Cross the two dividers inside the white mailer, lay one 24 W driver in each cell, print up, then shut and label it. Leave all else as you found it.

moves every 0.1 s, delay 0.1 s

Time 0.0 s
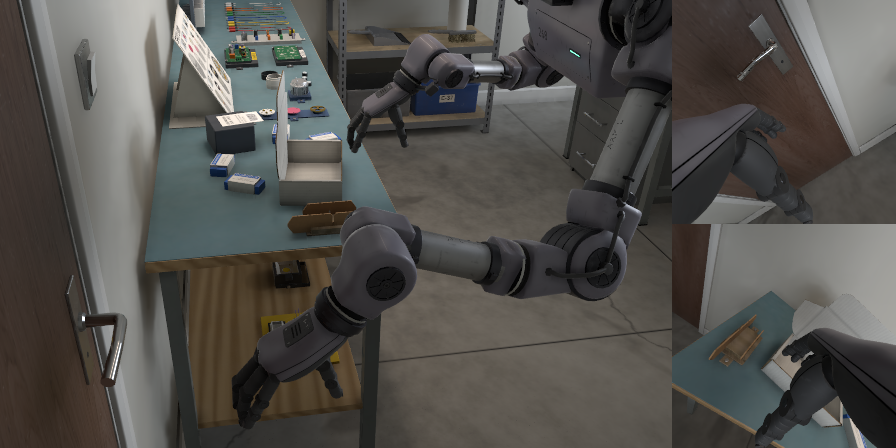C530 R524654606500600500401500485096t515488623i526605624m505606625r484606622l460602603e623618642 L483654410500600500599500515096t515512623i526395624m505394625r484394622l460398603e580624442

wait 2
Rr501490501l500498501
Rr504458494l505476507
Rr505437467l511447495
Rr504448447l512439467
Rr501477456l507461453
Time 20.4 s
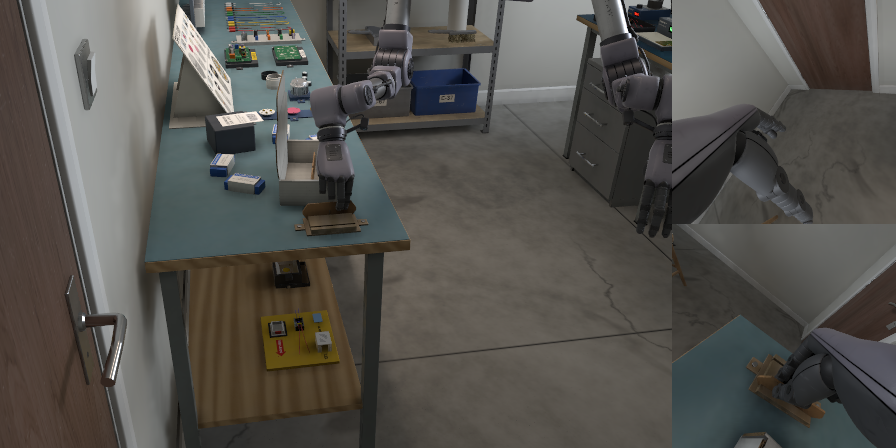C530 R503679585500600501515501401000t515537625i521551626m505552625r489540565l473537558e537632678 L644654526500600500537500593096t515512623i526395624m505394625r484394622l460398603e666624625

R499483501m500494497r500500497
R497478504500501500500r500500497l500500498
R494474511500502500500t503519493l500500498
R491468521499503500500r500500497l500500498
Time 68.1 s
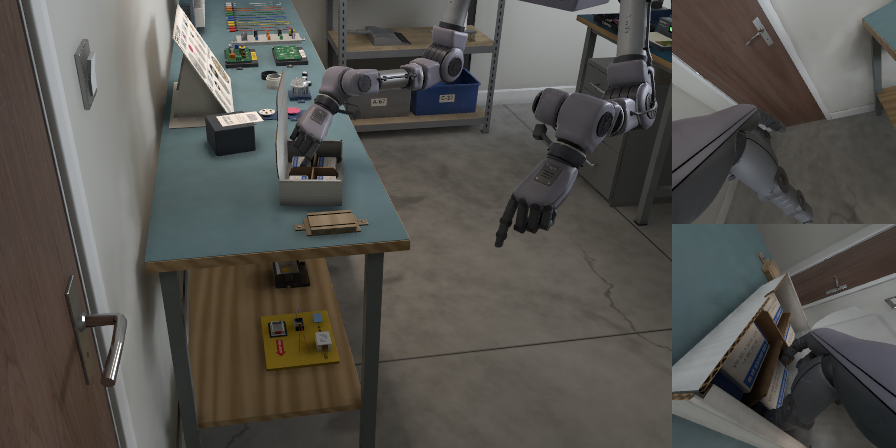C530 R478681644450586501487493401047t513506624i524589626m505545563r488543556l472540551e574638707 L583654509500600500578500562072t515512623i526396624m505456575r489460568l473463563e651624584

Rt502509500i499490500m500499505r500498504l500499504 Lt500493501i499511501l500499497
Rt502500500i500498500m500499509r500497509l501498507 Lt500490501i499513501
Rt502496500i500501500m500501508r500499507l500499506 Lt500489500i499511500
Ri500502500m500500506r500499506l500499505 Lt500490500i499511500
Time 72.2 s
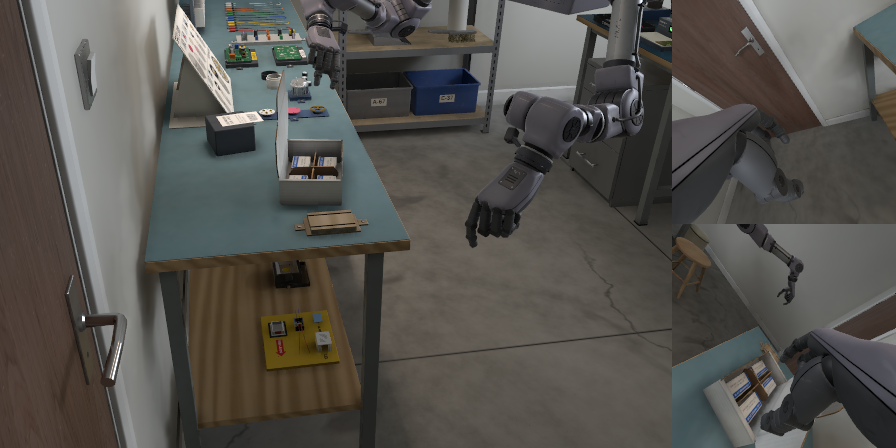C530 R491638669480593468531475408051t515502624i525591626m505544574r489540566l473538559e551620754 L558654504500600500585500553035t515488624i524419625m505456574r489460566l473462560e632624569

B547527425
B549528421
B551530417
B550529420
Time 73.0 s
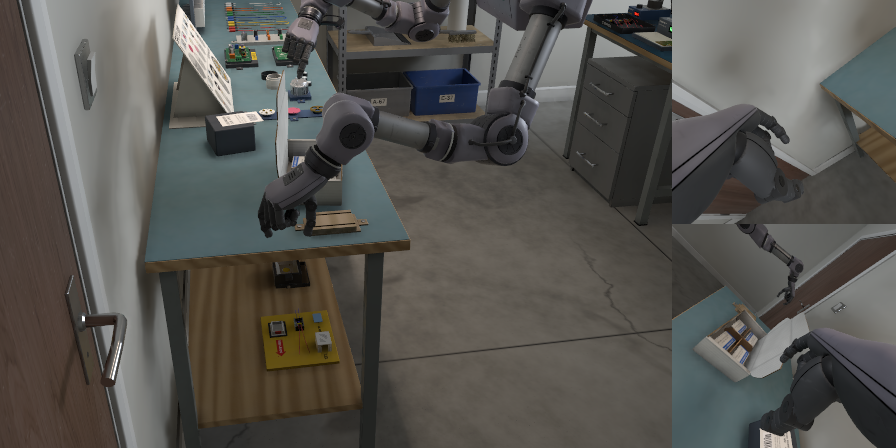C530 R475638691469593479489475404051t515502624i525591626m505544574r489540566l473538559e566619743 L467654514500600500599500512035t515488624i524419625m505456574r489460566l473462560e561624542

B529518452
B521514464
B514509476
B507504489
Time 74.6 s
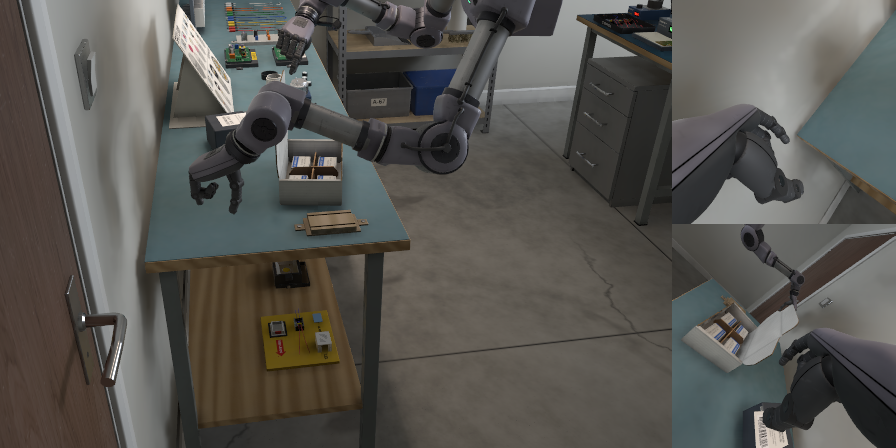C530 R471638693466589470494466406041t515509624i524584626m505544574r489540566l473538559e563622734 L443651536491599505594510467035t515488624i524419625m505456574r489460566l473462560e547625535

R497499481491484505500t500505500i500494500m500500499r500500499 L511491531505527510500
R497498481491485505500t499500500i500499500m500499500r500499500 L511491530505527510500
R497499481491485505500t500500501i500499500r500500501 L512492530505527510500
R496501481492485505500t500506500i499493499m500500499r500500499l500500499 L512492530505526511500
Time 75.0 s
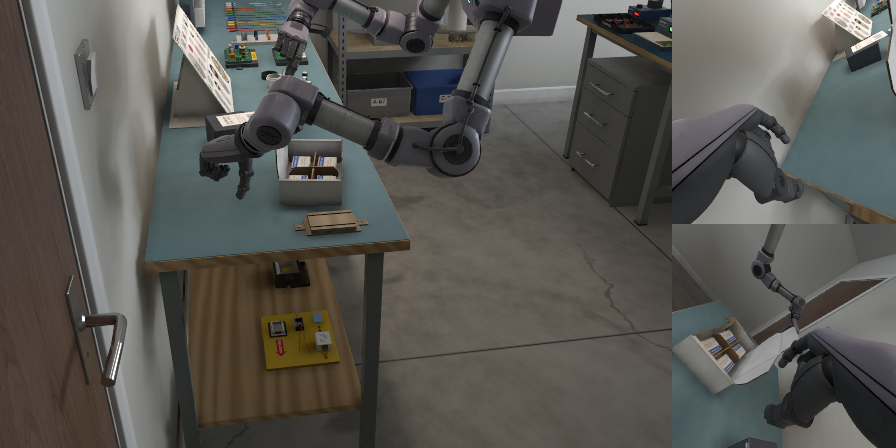C530 R470637684468582452517455412036t515511624i524581626m505543574r489540566l473538559e555624727 L447647549482597516573524436035t515488624i524419625m505456574r489460566l473462560e551624530

R495503480492485505500t501500500i500499500m500501500r500501500l500500501 L512491530505526511500
R495504480492486505500t500502500i500498500l500500501 L513491529505526511500
R496504482493489504500t500498500i501504500m500500501r500500501l500500501 L513491529505526512500
R497504486495491503500 L513491530506526513500
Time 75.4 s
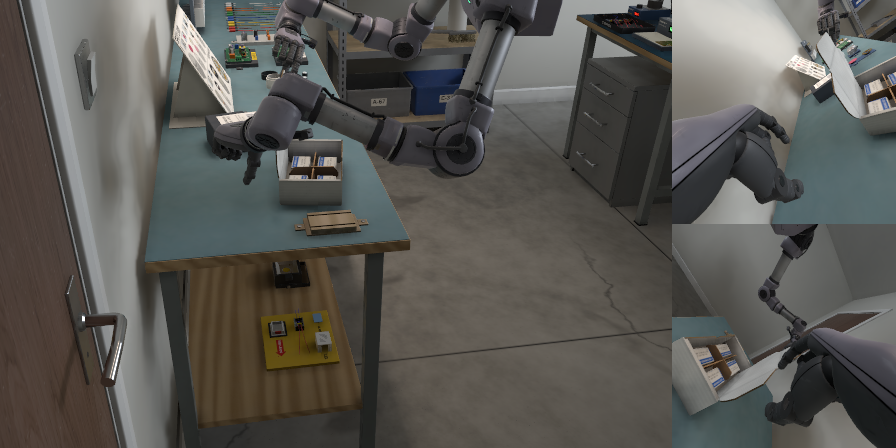C530 R468638675474573437538448424033t515513625i523578626m505544574r489540566l473538560e546626718 L452644561475592530541538417035t515488624i524419625m505456574r489460566l473462560e551623529

R498503492497495502500i500502500 L513491530507525513500
L512490529507525512500
L513491528507525513500
L513492527508525513500
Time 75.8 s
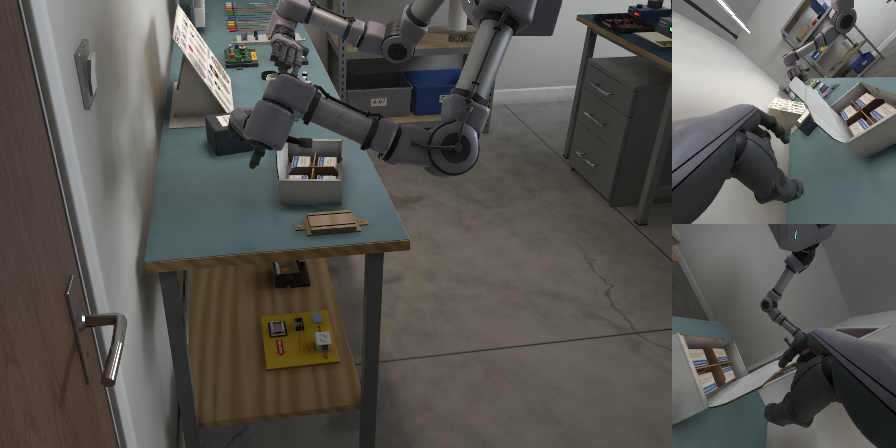C530 R467639672476570433544446428035t515512625i524581625m505544575r489540566l473538560e544626716 L458640574473584547503549413035t515488624i524419625m505456574r489460566l473462560e547624532

L514496527508524513500
L513498526507523513500
L512501523505520512500
L509503518504516509500
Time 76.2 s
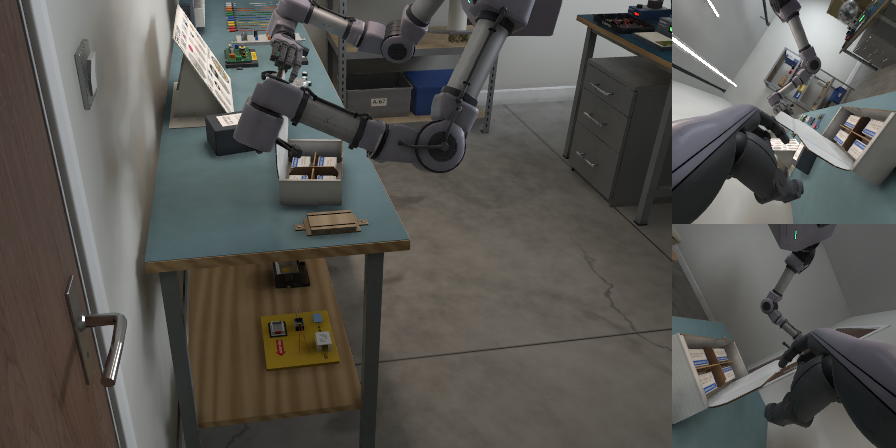C530 R467639672476570433544446428035t515512625i524581625m505544575r489540566l473538560e544626716 L463638585476573564465555424035t515488624i524419625m505456574r489460566l473462560e542625539

L505503510502509505500
hold
hold
hold
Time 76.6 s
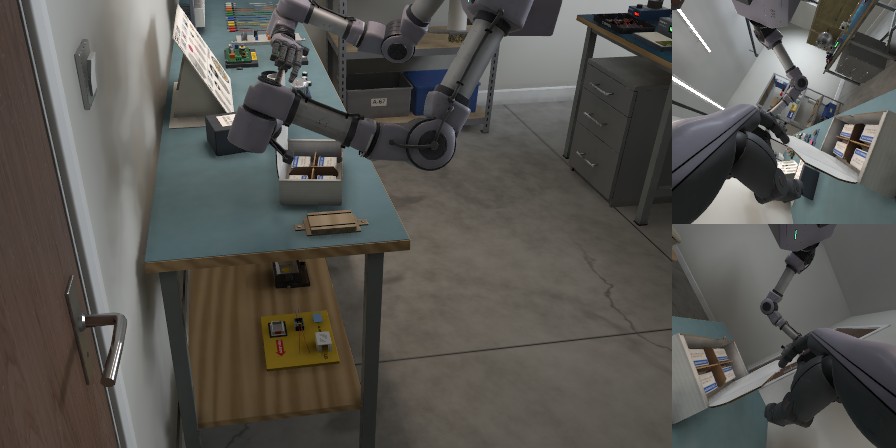C530 R467639672476570433544446428035t515512625i524581625m505544575r489540566l473538560e544626716 L465638589479570568453554430035t515488624i524419625m505456574r489460566l473462560e541625542

R500511493 L500510510
R501521485 L500520519500501500500
R502525482 L500525522
R501521484500501499500 L500521517500500499500
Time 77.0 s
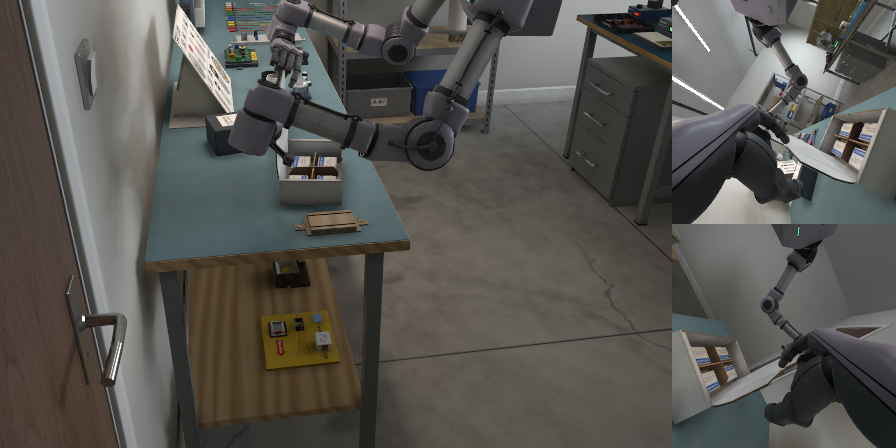C530 R467644669476570433544446428035t515512625i524580625m505544575r489540566l473538560e545628711 L466644594479570569453554431035t515488624i524419625m505456574r489460566l473462560e540628548

R500516488500504497500 L500516513500497497500
R501511492499507494500 L501512510501494495500
R502504497498510491500 L502506505501490492500
R503500499498513489500 L502501501502488489500
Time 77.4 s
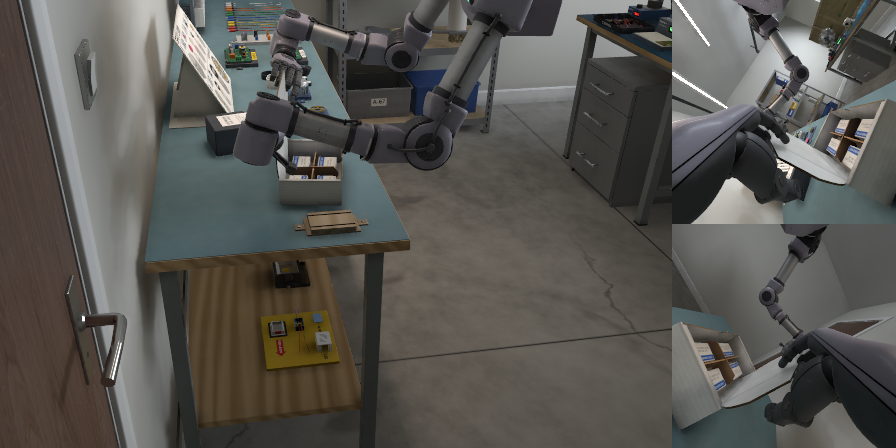C530 R468650664476571433536443426035t515512625i524580625m505544575r489540566l473538560e548630708 L466650598479570568459557429035t515488624i524419625m505456574r489460566l473462560e543630551

R503498500498514487500 L503498499502486487500
R504499500499515486500 L504498499501485486500
R504499500501514486500 L504499500499486486500
R504499499502514486500 L504499502498487486500
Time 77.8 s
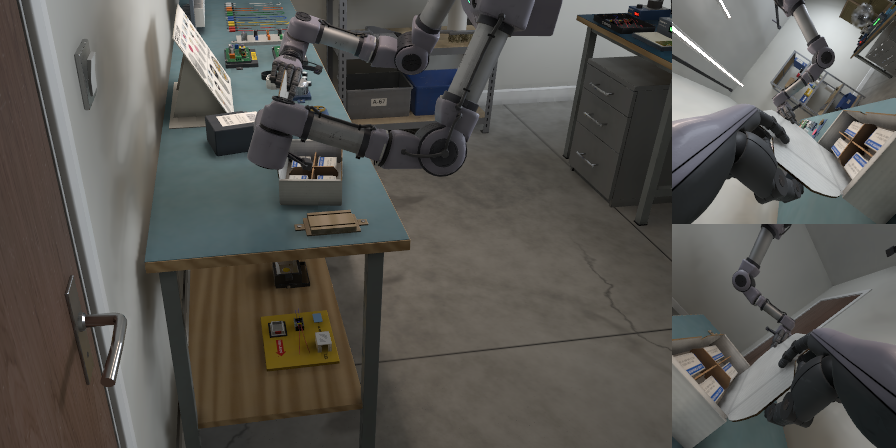C530 R469649664476574437509437423035t515512625i524581625m505544575r489540566l473538560e556633710 L467649598480574565486563424035t515488624i524419625m505456574r489460566l473462560e551632549

R504499498502513486500 L504499503498487486500
R505500497501512485500 L505500503499487485500
R505501497499512484500 L505500503500488484500
R504500496497512484500 L505500503502488484500
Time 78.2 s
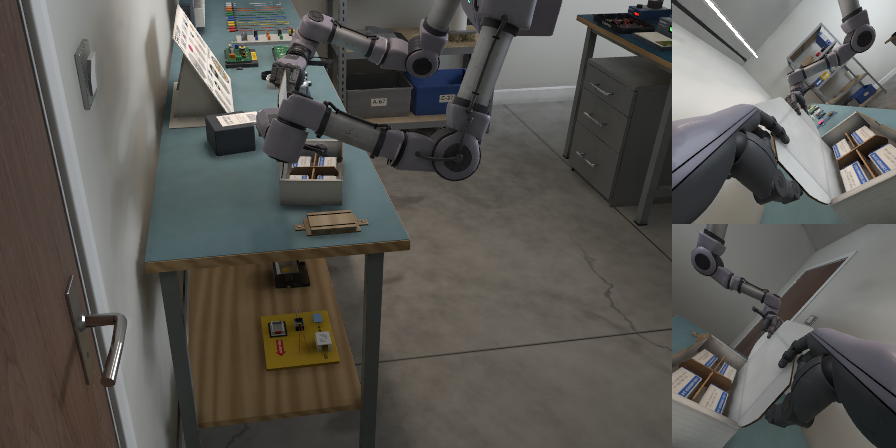C530 R471649664482579442482439423036t513511624i523580625m505544575r489540566l473538560e562635709 L469650599485579559512561422036t513489624i524420625m505456574r489460566l473462560e557635550

R505500496495512485500 L505501504504488485500
R506501496493512486500t503502500 L506501504506488485500t503498500
R505501495491511487500i500502500 L505501505508489486500
R505501494489511488500t504503500 L505501505511488488500t504497500
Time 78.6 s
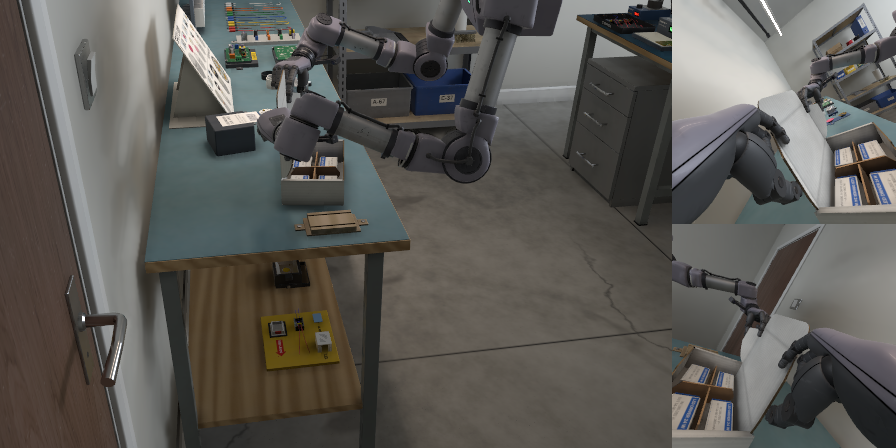C530 R473650662488578438457440433036t513511624i523580625m505544575r489540566l473538560e567636708 L471649600492578562538560430036t513489624i523420625m505456574r489460566l473462560e563636551

R505501494487511491500 L505501506513488490500
R505501493485512493500t504503500 L505500507515489492500t504497500
R504500493484511495500 L504500507516490495500
R503498495484509498500 L503499505516490497500i500498501
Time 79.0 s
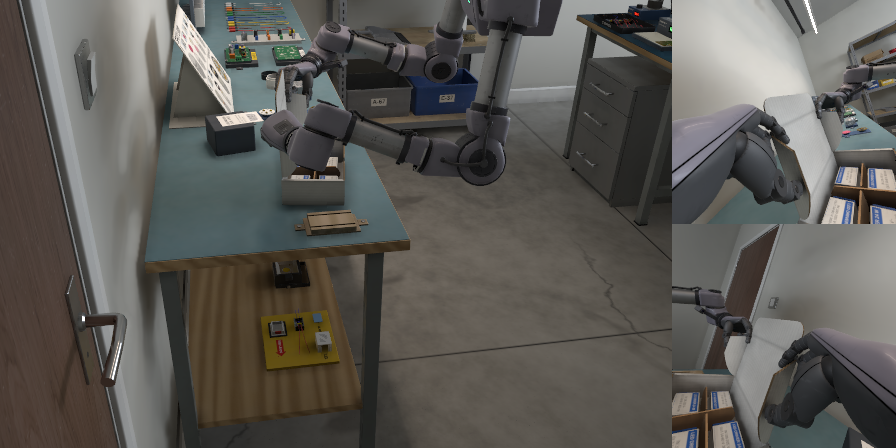C530 R475649659486566426441435452036t515512624i524581625m505544575r489540566l473538560e575637707 L473649603491567574556565448035t515488624i523420625m505456574r489460566l473462560e570637551

R504493500487507499500t503503500 L504494500513492499500
R506487507491505500500 L505487494509495500500
R506479514i500499500 L506479486505497500500t501497500i500501499
R506474519498501499500t501502500 L506474481503499499500t500493500i500507499m500500499r500500499l500500499
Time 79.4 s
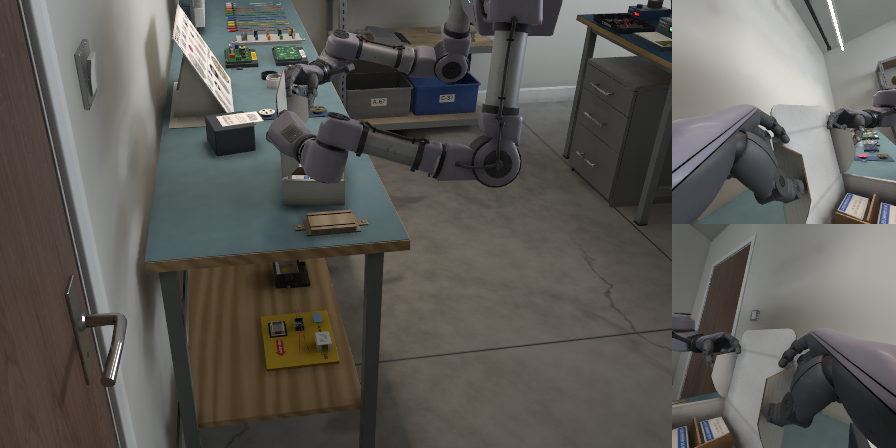C530 R476645660480554418437429469035t517513624i524581625m505544575r489540566l473538560e581636713 L474645602485554583561571465036t516488624i524418626m505456574r489460566l473462560e576636545

R502474517498502494500t500502500 L503475483502498494500t499488499i499512498m500500497r500500497l500500497
R498480510496505488500 L498480490503496489500t499502500i500499500m500501500r500500501l500500499
R494486504496506484500t498499500 L494485496504494484500t499506500l500500501
R493489501496506483500 L493488499505493482500m500500502
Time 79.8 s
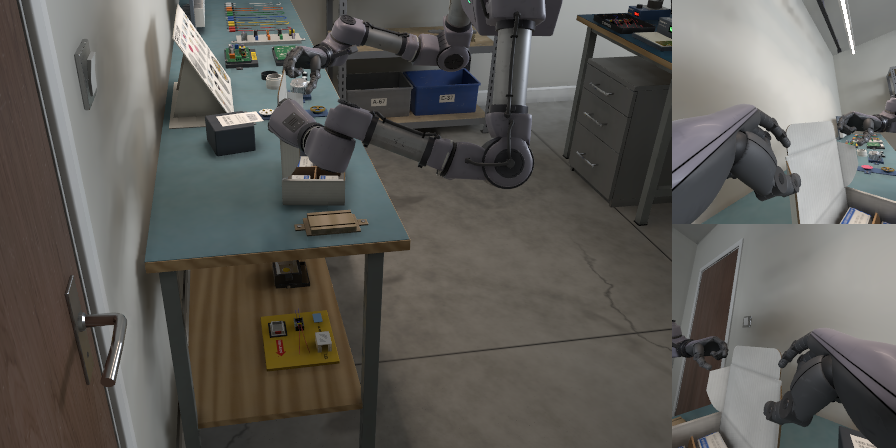C530 R477636666482553417428436474033t517514624i524580625m505544575r489540566l473538560e582633720 L475636596487553584570565470027t515482624i523424625m505457573r489460565l473462558e577633538

R492489500495507482500t498498500 L492489500505493482500t500503500l500500501
R492489500495507482500 L492489500505494482500
R492489500495507482500 L492489500504494482500
R492489500495506482500 L492488500504493482500
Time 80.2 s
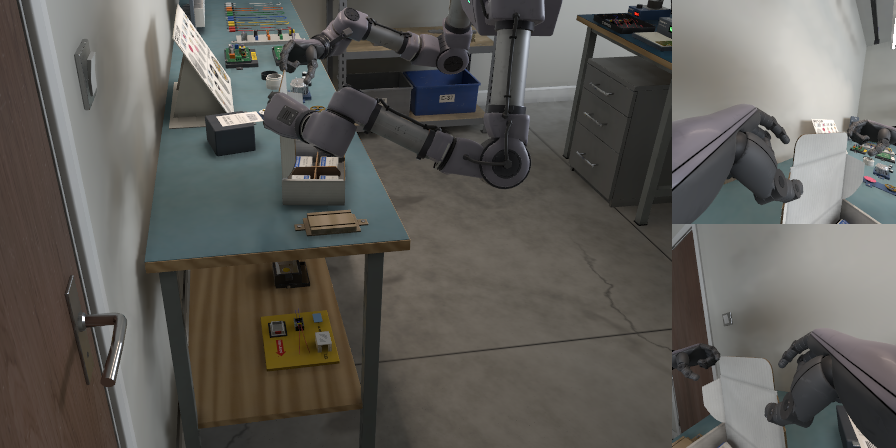C530 R474631666488551415412455485034t515513624i524580625m505544575r489540566l473538560e580635716 L472631596493550586587546480035t515488624i524420626m505456575r489460566l473462560e575635542

R492488500495507482500 L492489500504493482500
R493489500495507482500 L493489500505493482500
R493489499495507482500 L492489500505493482500
R492492496495506483500 L493491503504494482500
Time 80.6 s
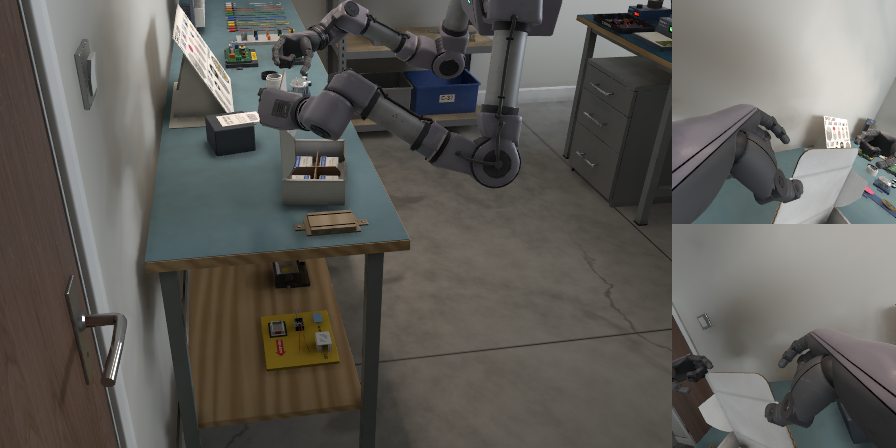C530 R471626666492546412403478497034t515513624i524580625m505544575r489540566l473538560e576636711 L469626596497547588597523491035t515488624i524420626m505456575r489460566l473462560e572636547

R494500486497504488500 L494500515503496487500
R496508475499502493500 L497508526502498493500
R499512473 L499512528
R499510478 L499510521
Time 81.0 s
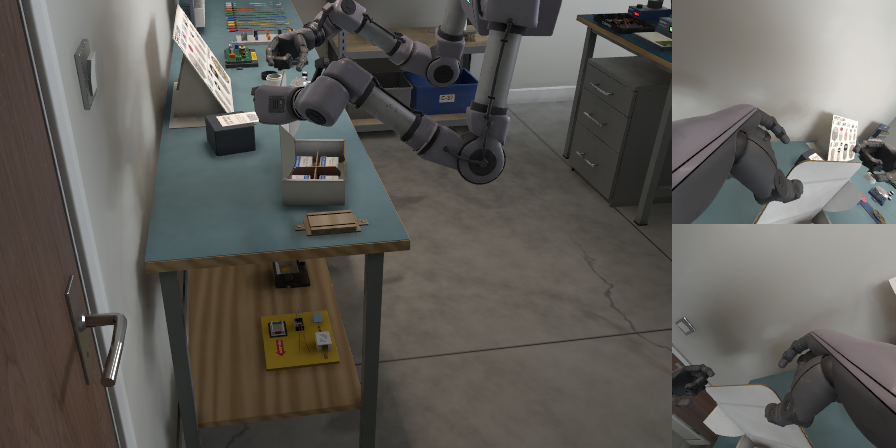C530 R469627659494544410400493503034t515513624i524580625m505544575r489540566l473538560e572640695 L468627604500543590600507497035t515488624i524420626m505456575r489460566l473462560e569639563

R499506488 L499506511
L500502505
hold
hold
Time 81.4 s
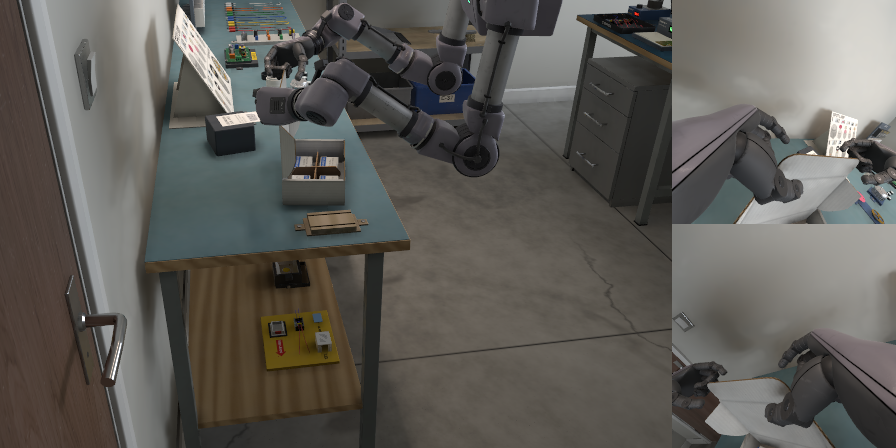C530 R469629655495544410400493503034t515513624i524580625m505544575r489540566l473538560e572640689 L467629608500544590600507497035t515488624i524420626m505456575r489460566l473462560e569640568

Rt500502500i500498500 Lt500497500i500502500
Rt500505500i499495500 Lt500494500i500505500
hold
Rt500504500i500495500 Lt500496500i500505500
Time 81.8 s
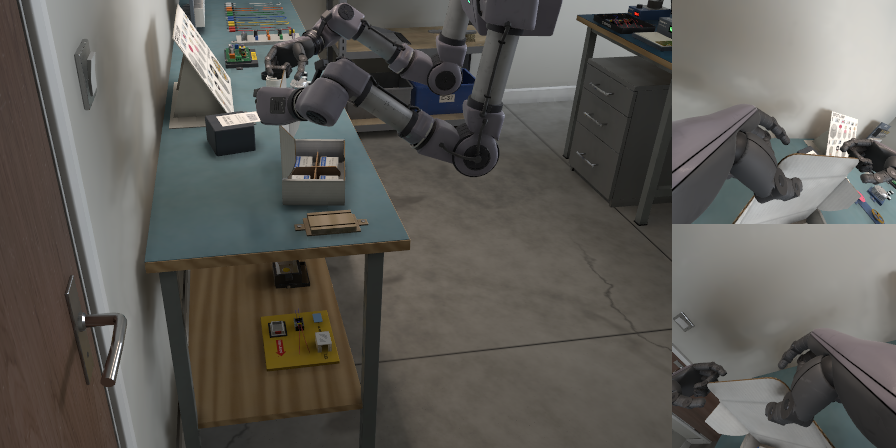C530 R469629655495544410400493503029t515516624i523576626m505544575r489540566l473538560e572640690 L467629608500544590600507497028t515483624i523423626m505456575r489460566l473462560e569640568

Rt500504500i500495500 Lt500497500i500505500
Ri500495500 Lt500497500i500505500
Rt500504500i500495500 Lt500497500i500505500
Rt500504500i500495500 Lt500496500i500505500
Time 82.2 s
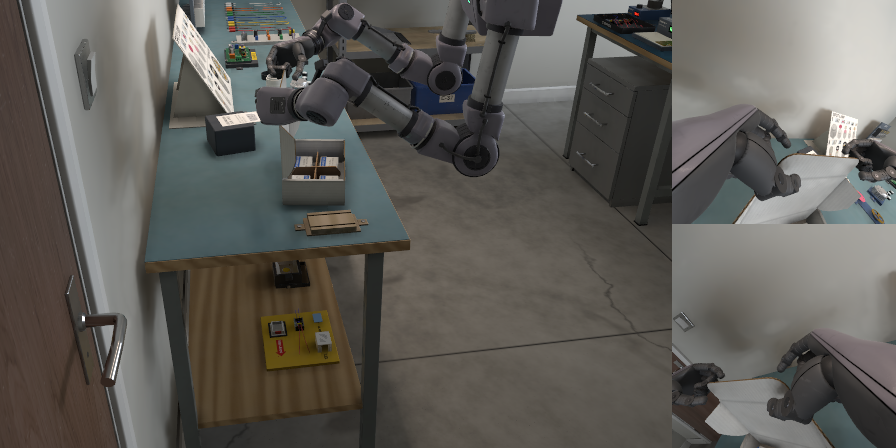C530 R469629655495544410400493503022t515520624i523571626m505544575r489540566l473538560e572640690 L467629608500544590600507497022t515480624i523429626m505456575r489460566l473462560e569640568

Rt500504500i500495500 Lt500496500i500505500
Rt500504500i500495500 Lt500496500i500505500
Rt500504500i500495500 Lt500496500i500505500
Rt500505500i500495500 Lt500496500i500505500
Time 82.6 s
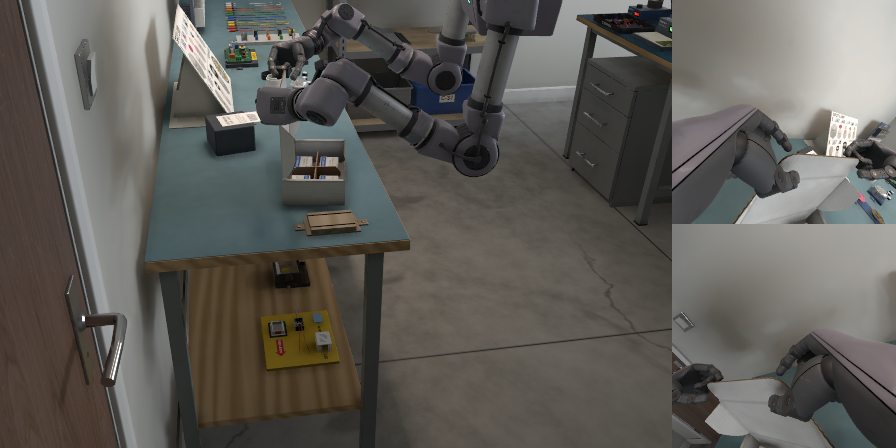C530 R469629655495544410400493503014t515525624i522564626m505544575r489540566l473538560e572640690 L467629608500544590600507497015t515475624i522435626m505456575r489460566l473462560e569640568

Rt500505500i500495500 Lt500496500i500505500
Rt500505500i500495500 Lt500496500i500505500
Rt500505500i500495500 Lt500496500i500505500
Rt500505500i500495500 Lt500496500i500505500
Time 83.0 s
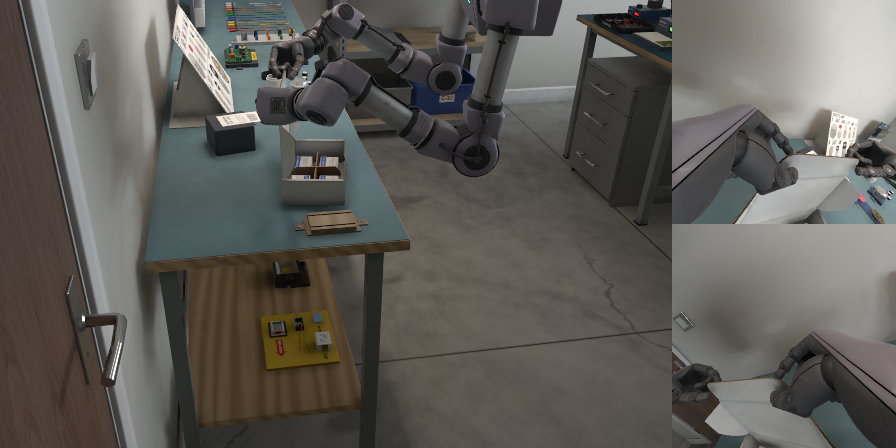C530 R469629655495544410400493503006t515531624i521558626m505544575r489540566l473538560e572640690 L467629608500544590600507497007t515471624i521441626m505456575r489460566l473462560e569640568

Rt500505500i500495500 Lt500496500i500505500
Rt500505500i500495500 Lt500496500i500506500
Rt500505500i500494500 Lt500496500i500506500
Rt500505500 Lt500495500
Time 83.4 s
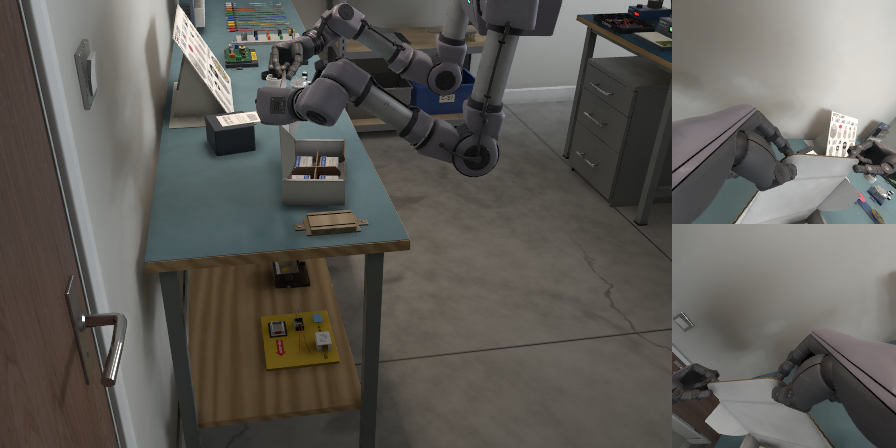C530 R469629655495544410400493503000t515536625i521553626m505544575r489540566l473538560e572640690 L467629608500544590600507497000t515466624i521447626m505456575r489460566l473462560e569640568

R501500500499500501500t500503499i500497499 L501500500500500501500t500495500i500502499
R505500500500500505500t501508497i500492497m500500498r500500498l500500498 L506500500500499505500t500495500
R510501500500499511500t501514495i499488494m500500497r500500497 L511501500500499511500t500495499i499507498m500500499r500500499l500500499
R514502500500500516500t502515495i499487494m500500497l500500497 L515502500500500516500t501490496i499512495m500500497r500500497l500500497
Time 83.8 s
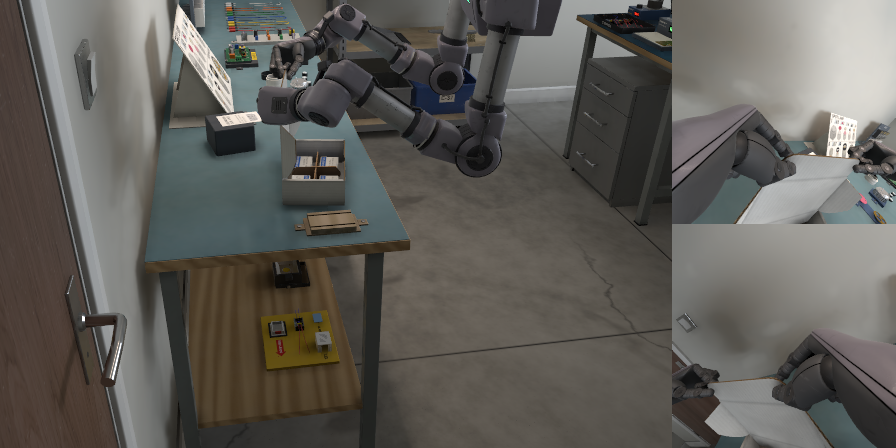C530 R470629655492544410401486502000t515537624i521550625m505544573r489540565l473538558e575640691 L469629608496543590599514498000t515464625i521449626m505456574r489460566l473462560e573640568

R514503500500500519500t502516494i499487494m500500497r500500497 L515503500500500519500t502486494i499516493
R514504500500500520500m500500497r500500497l500500498 L514505499500500520500m500500497r500500497
R513506501500500521500t501515495m500500497l500500498 L513506499500500520500t501487495m500500497r500500497l500500498
R512508500500500521500i499486494m500500497r500500497l500500498 L513508499500500520500m500500497l500500498
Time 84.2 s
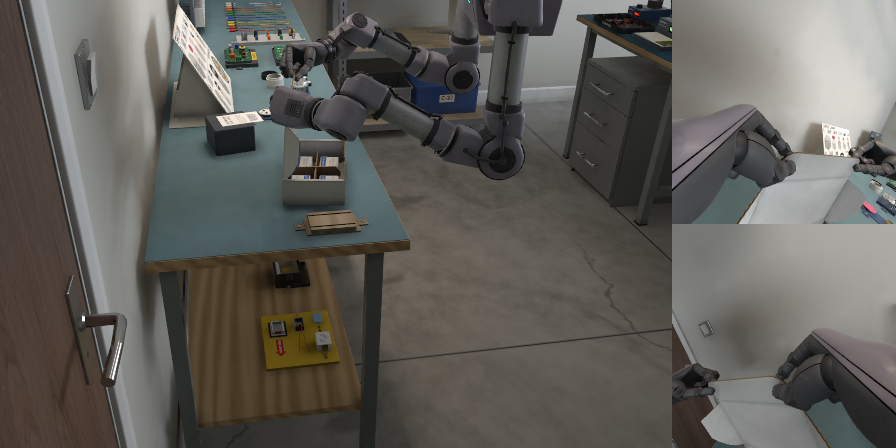C530 R475630655480540411409459502000t516538624i521551625m505544569r489540561l473538556e586640694 L474630608484540590591541498000t516462624i521449626m505456571r489460562l473462557e583640563

R512510500500500520500 L513510500500500520500m500500497r500500497l500500498
R511511500500500518500t500513496m500500497r500501497l500501498 L511512500500500519500t499489496m500500497r500500497l500500498
R509512500500500517500 L510513499500500517500
R507513500501499516500t498510496i499484493m500500497r500501498l500501498 L508513499500500516500t498491497m500500497r500499497l500499498
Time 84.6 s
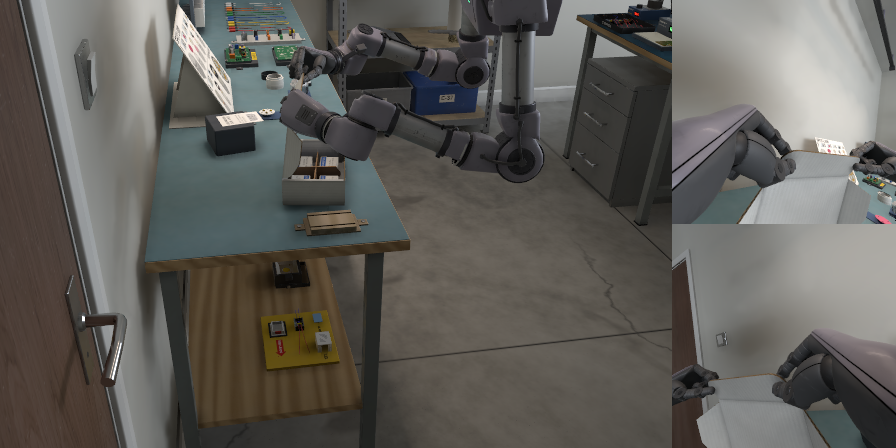C530 R479632655470533411423437502000t517540624i521553626m505544566r488541558l473539554e593638702 L478632608474533591577564499000t517461623i521448626m505456567r489460559l473462554e589638556

R506512500501500516500 L507512500499500516500
R505510500500500516500t500511496m500501498r500501498l500501498 L506511499499500516500m500500497l500499498
R505511500500500516500 L506511499500501516500t501490496m500499498r500499499
R505511500500499517500 L505511499500501517500
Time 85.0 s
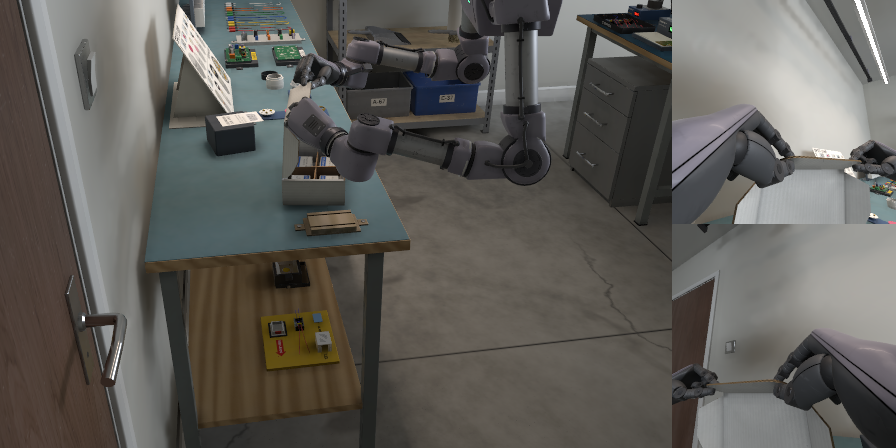C530 R482636654463527411439421502000t514539624i521551625m505545563r488542556l472540551e592637707 L481636608467527591561579499000t514461623i521449626m505456564r488458557l473461552e589637550

R504512500501499518500 L504512499500500518500m500499499r500499499l500499499
R503513501500500519500 L503513499500500519500
R502513501500500519500 L502513499500500519500
R501511501500500517500 L501511498500500517500
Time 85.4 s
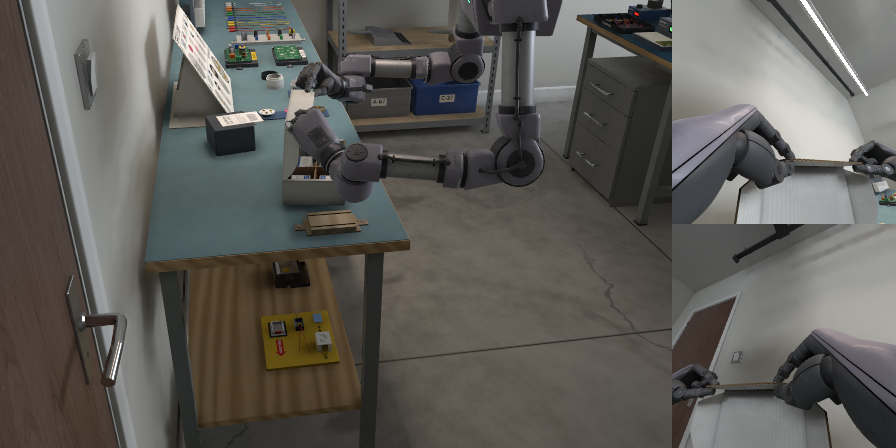C530 R483640654457517411461408501000t514539624i521551625m505545563r488542556l472540551e588637707 L482640608461517591539592500000t514462623i521450625m505455563r488457556l472460551e585638551

R500508501500500513500 L500509499500500513500
R500506501500500507500
L501503499499501502500
Rt504512496i499486494m500500499r500501500 Lt503488496l500499500
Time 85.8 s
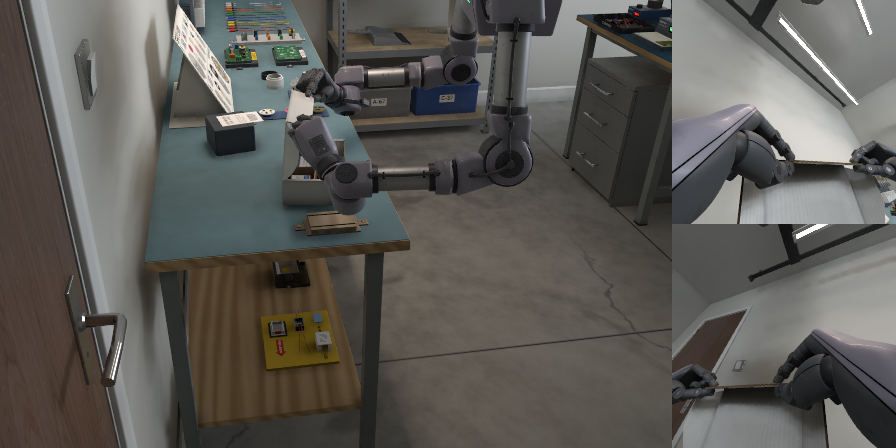C530 R483642654455511411473404501000t513539624i521551625m505545563r488542556l472540551e584638706 L482642608459512591528596500000t514462623i521450625m505455563r488457556l472460551e581638552

R500501501
Rt502509497i499489496 L500501498t503491497i499512495
R500500502501499499500t501503499i500496499m500500501 L501500497t501497499i500504498l500501500
R501500503501499498500t499500500i500501500m500500501r500499500 L502500497500500499500t500501500i500499500
R501499505500499497500t500499500 L503500496500499498500
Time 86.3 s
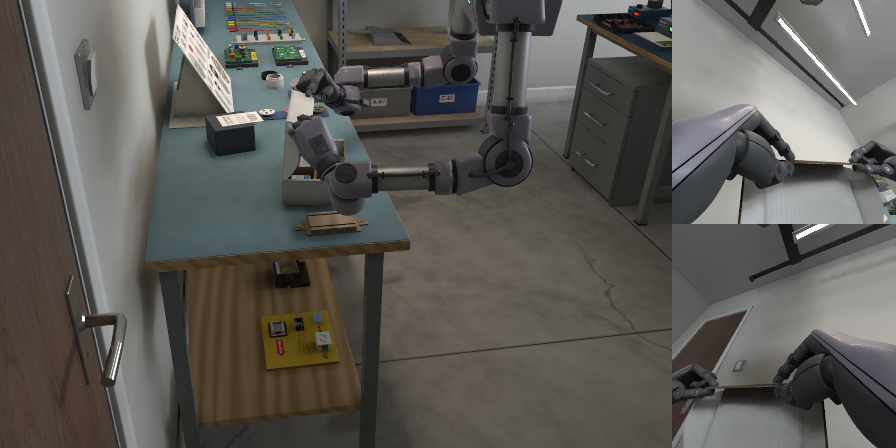C530 R483642655456512411472404501000t514538624i521552626m505545563r488543556l472540551e585638707 L482642608460512591527596500000t514462623i521449626m505455563r488457556l472460551e581638551

R502498506500499496500i500500499 L503499495500499497500t500501500
R504496510500499492500t500498500i500499499 L504497493500499494500t500502500i500501499
R505494513500499488500t500497500i500501499 L505496490500500491500t500504500i500499499
R506492515500499484500t500493500i501507499m500499503r500499503l500499502 L507494486500500487500t500507500i501493498m500501503r500501503l500501502
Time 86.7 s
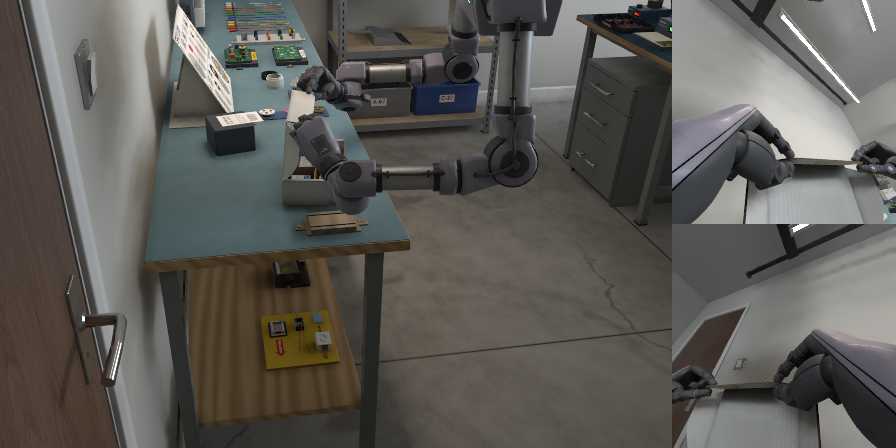C530 R484641658458516411464407500000t514537624i521554626m505545563r488542556l472540551e588636712 L483641605459514590533594500000t514464623i521446626m505455563r488457556l472460551e585636547

R505491515500500482500t501490500i501513499m500500506r500499505l500499504 L507491483500500483500t501511501i501487498m500501506r500502506l500501504
R503489513501500481500t501488500i501514500m500500506r500498506l501498505 L505489484500500481500t501513501i502484497r500503507l500502506
R501488511500500481500t501488500i501512500m500500506r500499506l500499505 L503488487500500480500t501513501i501485500m500500506r500501506l500501505
R499488510500501482500t501488500i501510501m500499505r500499505l500499504 L500488490500499481500t501513500i501490501m500500506r500500504l500501504
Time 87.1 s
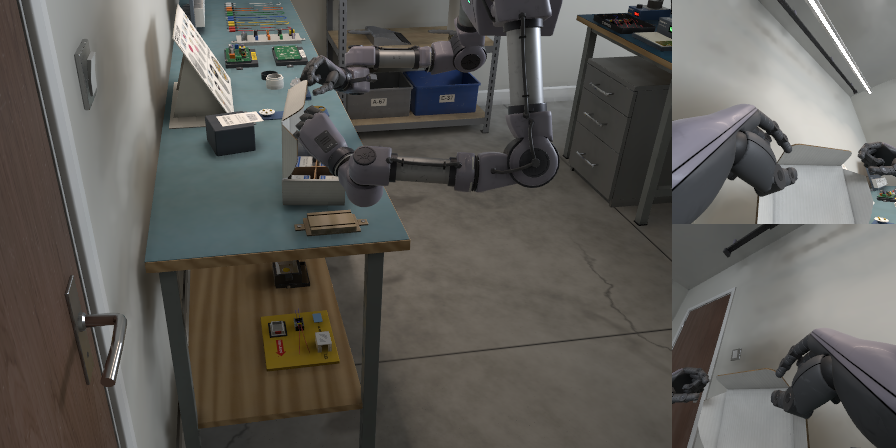C530 R486637664465526410441419499015t514526624i522567625m505544569r489540561l473538556e594631722 L486638599465524590555583499018t514476624i523431624m505456568r489460562l473462556e592631536

R499490509500501483500t500488500i501510500m500499504r500500504l500500503 L499489491500499482500t501512500i501492502r500500503l500500503
R499490507500500484500t500490500i501509500 L499490492501500484500t500509500i500494501
R499491507500500485500t500495500 L499491493501500486500t500504500r500500501
R499491507500501486500 L499492494501500486500
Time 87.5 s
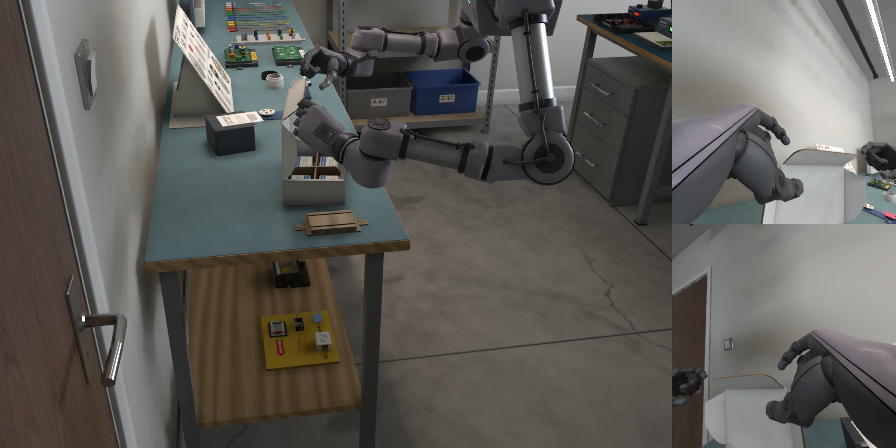C530 R486633667472534410424435500033t515513624i523579625m505543574r489540566l473538559e597627728 L486634595472533590574568499036t515489624i523420626m505456574r489460566l473462559e594628530

R499492507500501487500 L499492494500499487500t500498500
R499492506500500486500 L499492494500499487500
R498492506500500486500 L499492493500500486500
R497492507500500486500 L499492493501500485500
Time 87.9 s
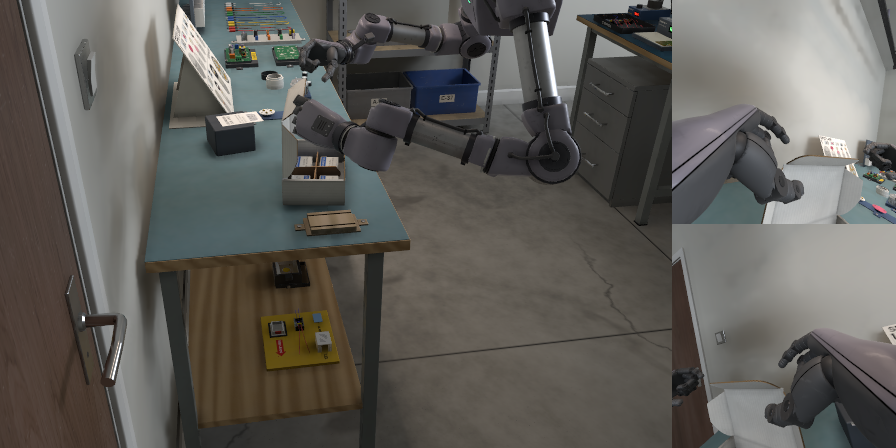C530 R486630670479539410413451500035t515512624i524580625m505543574r489540566l473538559e597626730 L485631592478538590585553499036t515488624i524419625m505456574r489460566l473462560e595627529

R494495506502499487500 L497493493500500486500
R485503503506495493500 L490498495496503489500
R474511499510490499500 L481505498492507494500
R468515496512487503500 L472511500489511499500
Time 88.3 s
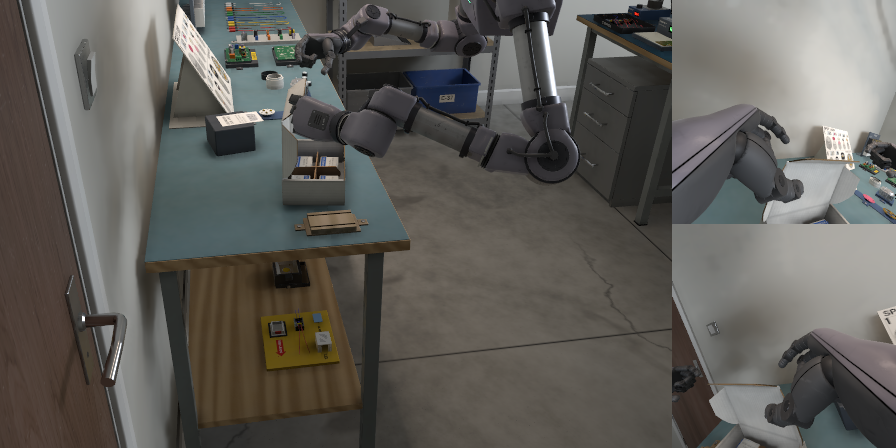C530 R483630672488546412407464494035t515512624i524580625m505543574r489540566l473538559e588629728 L484629590488544589593537495035t515488624i524419625m505456574r489460566l473462560e589628529

R468516496514486505500 L469516502488513503500
R470517496514486506500 L469518504487514505500
R471518496513487505500 L469518504486514506500
R475517494511489505500 L470516504487513506500
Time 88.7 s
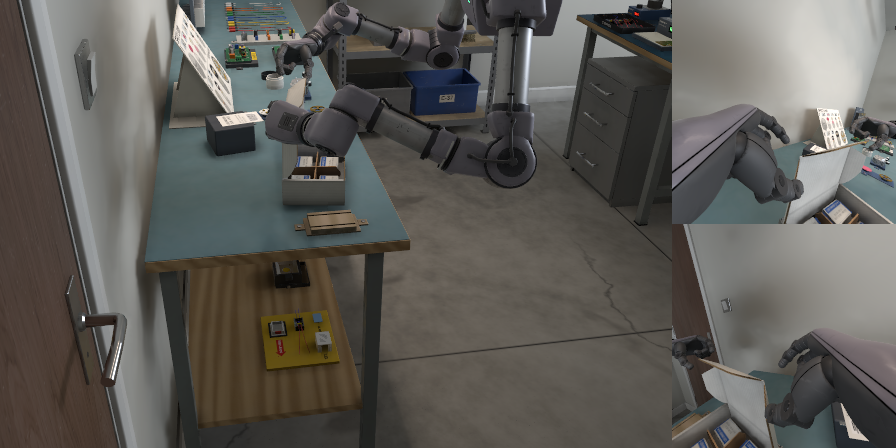C530 R470638671501561421413462469035t515512624i524580625m505543574r489540566l473538559e567633717 L472637591501559581588538472035t515488624i524419625m505456574r489460566l473462560e569633538

R482516492509491504500 L476516505489511504500
R495516487506494502500 L488518511492507503500
R507515484 L501517516496503501500
R517512482 L513514519
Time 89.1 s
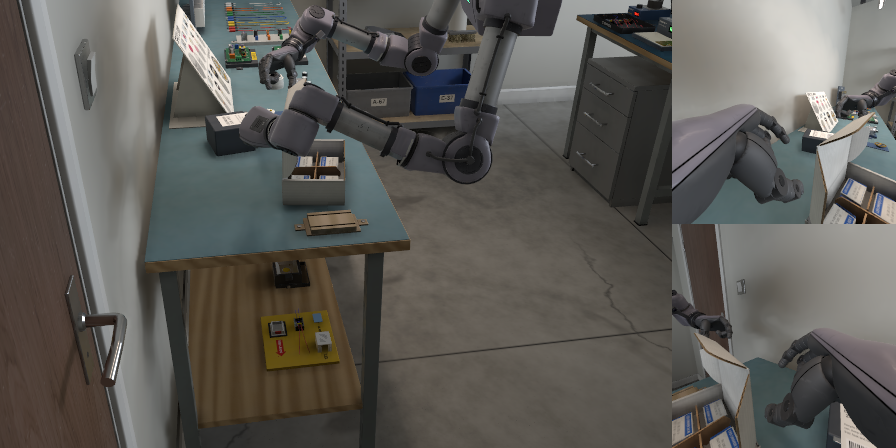C530 R464644667507569428419462455035t515512624i524580625m505543574r489540566l473538559e560635708 L463644594507569572581538455035t515488624i524419625m505456574r489460566l473462560e559635548

R520506481 L519509519499500500500
R518502480 L518504520
R517502480500499501500 L517502521500501501500
R517505485501497502500 L517504518500503501500
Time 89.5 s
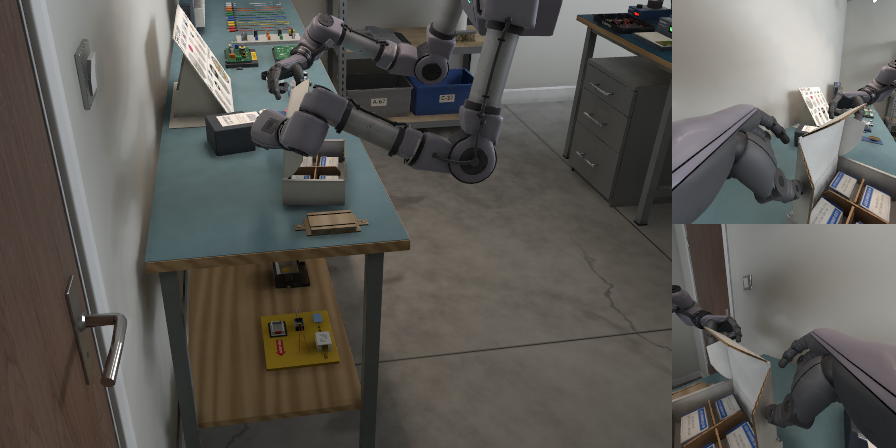C530 R472647659507570429419462455035t514512624i524580625m505543574r489540566l473538559e567638701 L471647602508570571580538454036t514488624i524419625m505456574r489460566l473462560e566638557

R517508491501495502500 L517507512499504502500
R517511495501495502500t502501501 L517510507498505502500
R517513497501496502500t503501501 L517512503499505502500t502498500
R516515498501496503500 L517515502499504502500t503498500
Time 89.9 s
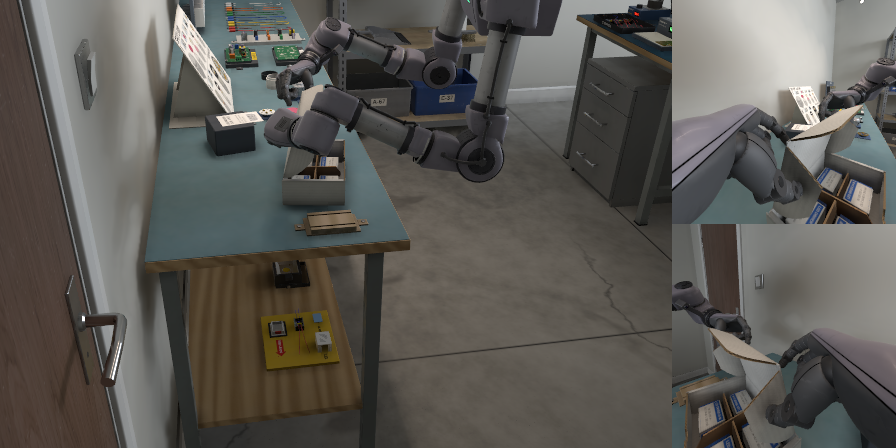C530 R478650656509571430423460450035t514512624i524580625m505543574r489540566l473538559e572639699 L477650606510571569576539449036t513488624i524419625m505456574r489460566l473462560e571639559

R515516498501496503500 L516516502499504503500
R512517499502495502500t502501500 L513516503498505503500
R511518498503494502500i500500501 L511518502497506502500i500501500
R508518498503494502500i500499501 L509519502497506502500
